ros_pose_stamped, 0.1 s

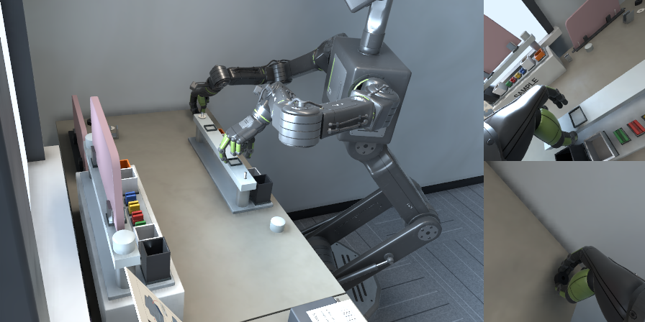R 525 -337 25, 0 -1 -100, 58 -81 0, 21, tips 15 29 124, 24 63 126, 6 65 125, -10 40 63, -21 39 57. L 397 152 139, -1 0 -100, -94 -33 1, 58, tips 15 -10 125, 23 -83 126, 6 -83 126, -10 -40 66, -22 -39 59. Base. Camera 508 1351 879, -9 -84 -53, -99 4 10
right_pose: {position: {x: 0.5247, y: -0.3369, z: 0.0252}, orientation: {x: 0.953, y: 0.304, z: -0.002, w: 0.003}}
right_gripper: {position: 0.0208}
right_thumb: {thumb_x: 0.0153, thumb_y: 0.0286, thumb_z: 0.1241}
right_index: {index_x: 0.0236, index_y: 0.0634, index_z: 0.1255}
right_middle: {middle_x: 0.0060, middle_y: 0.0653, middle_z: 0.1255}
right_ring: {ring_x: -0.0097, ring_y: 0.0400, ring_z: 0.0627}
right_little: {little_x: -0.0209, little_y: 0.0388, little_z: 0.0566}
left_pose: {position: {x: 0.3975, y: 0.1521, z: 0.1392}, orientation: {x: 0.816, y: -0.578, z: -0.004, w: 0.002}}
left_gripper: {position: 0.0577}
left_thumb: {thumb_x: 0.0153, thumb_y: -0.0102, thumb_z: 0.1246}
left_index: {index_x: 0.0233, index_y: -0.0827, index_z: 0.1256}
left_middle: {middle_x: 0.0064, middle_y: -0.0832, middle_z: 0.1255}
left_ring: {ring_x: -0.0098, ring_y: -0.0403, ring_z: 0.0660}
left_little: {little_x: -0.0215, little_y: -0.0388, little_z: 0.0593}
base: {forward: 0.0000, left: 0.0000, turn_left: 0.000}

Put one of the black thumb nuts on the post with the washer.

right_pose: {position: {x: 0.5237, y: -0.3218, z: 0.0549}, orientation: {x: 0.943, y: 0.333, z: -0.002, w: 0.003}}
right_gripper: {position: 0.0059}
right_thumb: {thumb_x: 0.0163, thumb_y: 0.0446, thumb_z: 0.1201}
right_index: {index_x: 0.0224, index_y: 0.0555, index_z: 0.1235}
right_middle: {middle_x: 0.0063, middle_y: 0.0563, middle_z: 0.1226}
right_ring: {ring_x: -0.0097, ring_y: 0.0400, ring_z: 0.0604}
right_little: {little_x: -0.0201, little_y: 0.0399, little_z: 0.0543}
left_pose: {position: {x: 0.3973, y: 0.1523, z: 0.1393}, orientation: {x: 0.816, y: -0.578, z: -0.004, w: 0.002}}
left_gripper: {position: 0.0578}
left_thumb: {thumb_x: 0.0152, thumb_y: -0.0099, thumb_z: 0.1246}
left_index: {index_x: 0.0231, index_y: -0.0832, index_z: 0.1256}
left_middle: {middle_x: 0.0064, middle_y: -0.0830, middle_z: 0.1255}
left_little: {little_x: -0.0215, little_y: -0.0393, little_z: 0.0591}
base: {forward: 0.0002, left: 0.0000, turn_left: 0.000}
